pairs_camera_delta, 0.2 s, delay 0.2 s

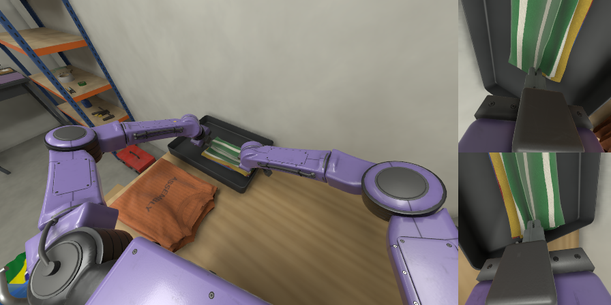R 84 47 723, 3 19 98, 47 -87 15, 2. L -106 -46 807, 25 30 92, -47 87 -15, 2. Base. Head 22 48. Camera 1446, 0 -67 -74

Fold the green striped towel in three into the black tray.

R: position x=-5 y=+5 z=-8 grip=+25 | L: position x=-5 y=+5 z=-8 grip=+23 | base forward=+0 left=+0 turn_left=+0.0
